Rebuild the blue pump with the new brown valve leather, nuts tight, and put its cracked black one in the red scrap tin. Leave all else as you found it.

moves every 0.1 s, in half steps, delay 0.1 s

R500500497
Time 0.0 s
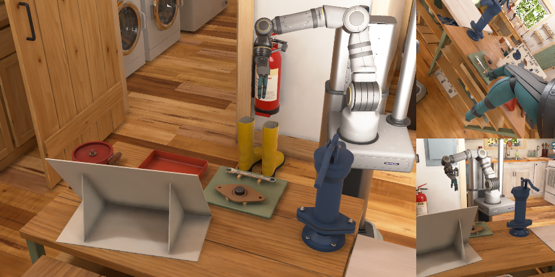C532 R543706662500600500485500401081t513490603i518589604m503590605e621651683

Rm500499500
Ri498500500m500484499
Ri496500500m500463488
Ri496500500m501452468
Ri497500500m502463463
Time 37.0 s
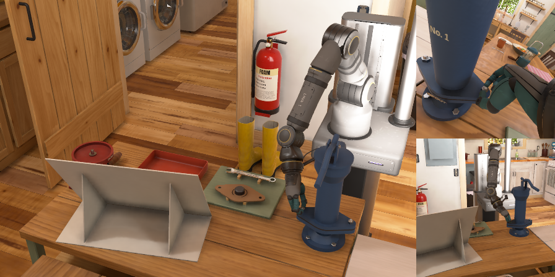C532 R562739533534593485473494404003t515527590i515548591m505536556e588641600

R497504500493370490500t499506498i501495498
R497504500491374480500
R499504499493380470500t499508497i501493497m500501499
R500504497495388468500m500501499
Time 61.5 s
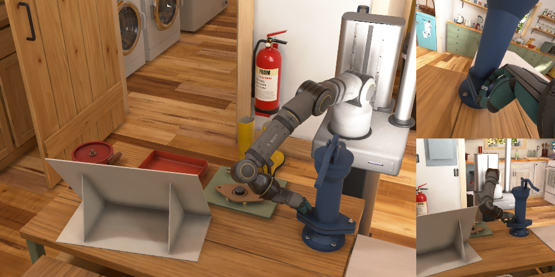C532 R563738534545585528575481436003t515528590i515549592m505538553e572676586

R503484500
R500480500
R500478500
Ri501493496
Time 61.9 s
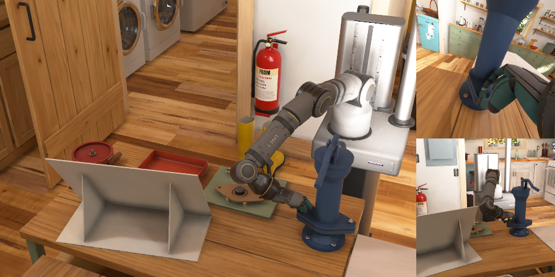C532 R563737534546584529575480437004t513527592i515548591m505538553e572676586

R499484501t503508495i501495497
Rt503507495i501496497
Rt501503500i499504503m500499507
Rt500499502
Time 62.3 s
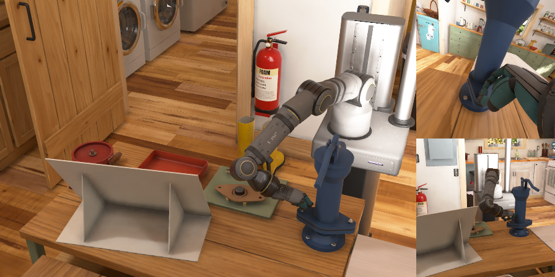C532 R563735534546584528575480437000t515532588i516544589m505537554e572675586

R500500500
hold
Rm500500502
hold
Rm500500502
Rm500500502
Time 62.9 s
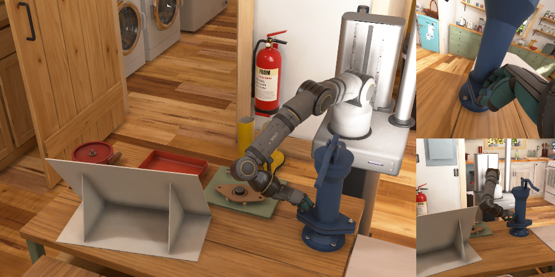C532 R563735534546584528575480437000t515531590i515548592m505536561e572675586

R499500501500508503500t500496500i500504499
R499500501500534511500t499493500i499507499
R497500503500564520500i499506500
R497500506502592527500
R497500509507614532500
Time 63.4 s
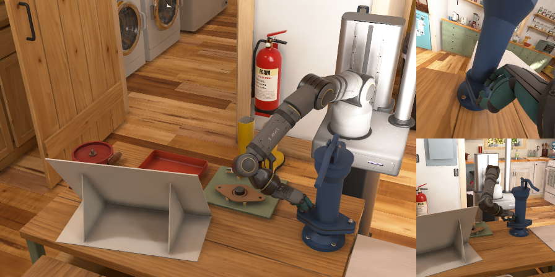C532 R563735533545587520563484424008t514525590i515554591m505536562e576662589

R499500510512632528500
R500500511513644518500
R499502513511650506500
R497508514510650493500
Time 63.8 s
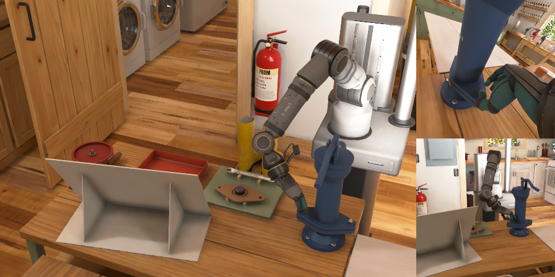C532 R562735533538592494503492400009t514524590i514555592m505536562e588641599

R499514516505648480500
R503518514500642469500e564468512
R503520514494632466500e569482489
R504518510493596473500
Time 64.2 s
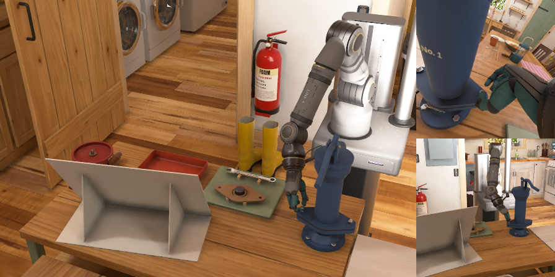C532 R562736533533590471439496421009t514525590i514555592m505536562e595635604

R503516506496558484500t500501501i500497500
R499512501497534492500t500498502i501495500
R497506500497526494500t500499501i501495500
Rt500501500i500499499
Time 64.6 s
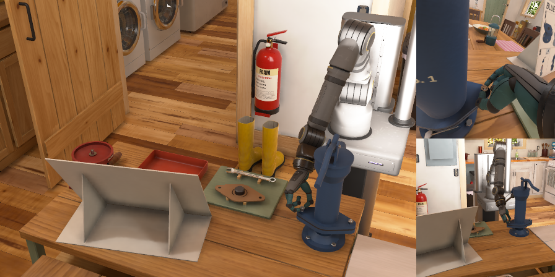C532 R562738534527585455411504454007t514525591i515552592m505536562e603635601

Rt501505498i501497498m500500499
R499500499499500501500t501509496i501494496m500500497
R499500499500490503500t501510495i501491495
R499500499506458511500t501509496i501492496m500500497
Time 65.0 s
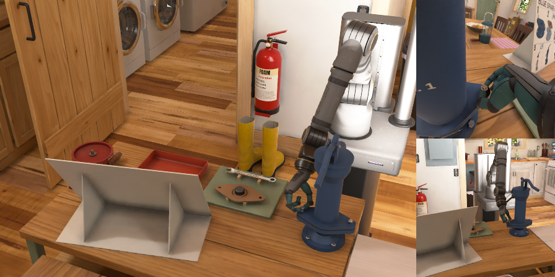C532 R562738534526584452409505459003t515527590i516550591m505536561e604635601

R497498497512426520500m500500497
R497498497514398528500e442510513
R497498497512382531500m500500497
R499498496506374525500
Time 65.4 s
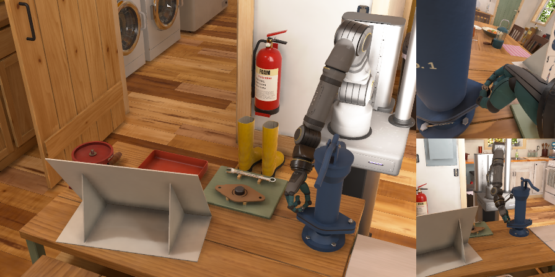C532 R562738534531589467429499430002t515528589i515549590m505536557e596636602

R499500496502370518500
R500502497499370510500t501509496m500500498
R499502499497370503500
R500502500493370490500
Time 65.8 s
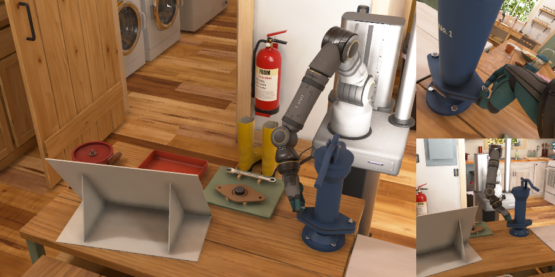C532 R562738533536593490488494401002t514527590i516548590m505536555e587643597

R501502499491372480500m500501498
R501502499493378470500
R501502496495384468500
R501502499497410472500
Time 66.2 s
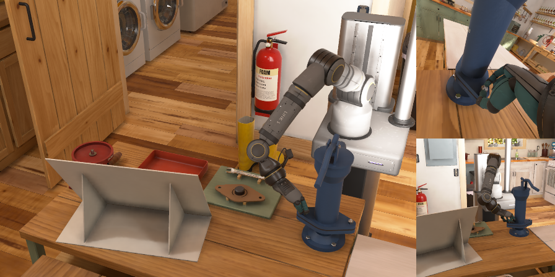C532 R562738534542590510544489411003t515528589i515548591m505537553e579656591

R503500500500440480500
hold
R501496501501484493500
R501492501
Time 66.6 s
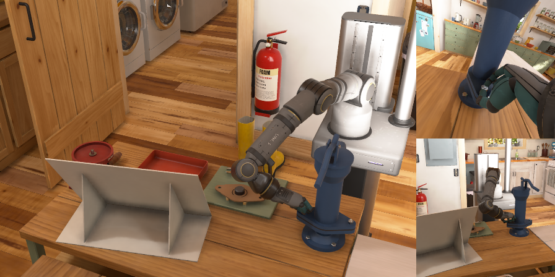C532 R563738534545585527574481435002t516529589i515549591m505537553e573676585

R500486500
R500482500
R500478500
R500478500t502511495i502491495
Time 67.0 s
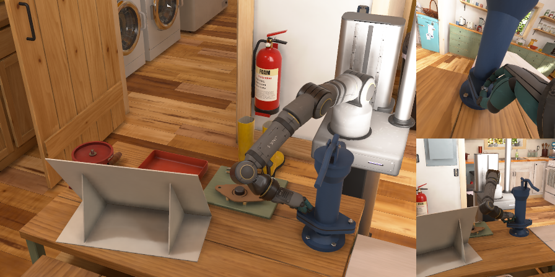C532 R563737534546584529575480437003t513528591i515549591m505537553e573676585

hold
Ri501492497
Rt505511494i501494497
Rt505510494i500496498
